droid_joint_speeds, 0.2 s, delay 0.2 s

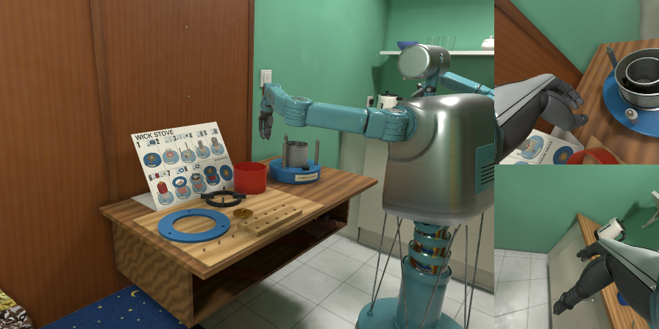R joints 74 98 -39 113 77 -85 44, 424 -521 283, 0 0 -100, 88 -48 0, 96, tips 15 -12 123, 21 106 124, 4 106 125. L joints 108 47 -89 74 88 -68 12, 642 303 209, -11 1 -99, -96 27 11, 20, tips 15 -29 124, 24 -64 125, 7 -64 125. Torso joints 242. Base. Camera -561 1283 538, 77 -56 -29, -58 -81 2

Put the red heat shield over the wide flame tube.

[0.00, 0.01, 0.00, 0.01, 0.01, 0.01, 0.00, 0.00, 0.000, 0.000, 0.000, 0.000, 0.000, 0.000, 0.000, 0.000, 0.000, -0.16, 0.19, 0.04, -0.31, -0.07, 0.05, -0.13, 0.79, 0.000, 0.000, 0.000, 0.000, 0.000, 0.000, 0.000, 0.000, 0.000, 0.000, 0.000, 0.000, 0.00]
